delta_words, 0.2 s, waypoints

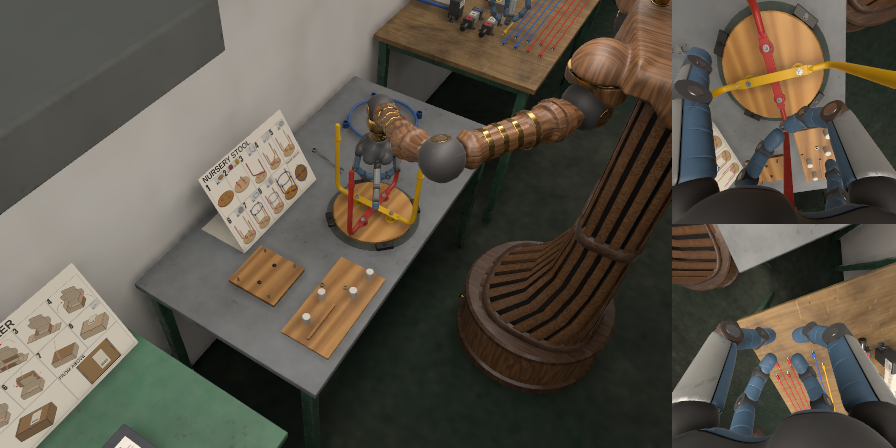R 654 1191 2082, 0 100 0, 13 0 99, 40, tips 0 -30 179, 30 0 179, 0 30 179, -29 0 178. L 136 1359 1380, 1 100 0, 100 -1 -3, 6, tips 0 13 163, 125 0 173, 0 -13 162, -122 0 174. Base. Camera 1579, 1 75 66, 100 -1 0

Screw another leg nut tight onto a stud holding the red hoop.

R right 0 open 1i500500500m500500500r500500500 L left 15 down 53 near 6 ccw 9 close 6t500497498i500500500m500504497r500500500 B500500500
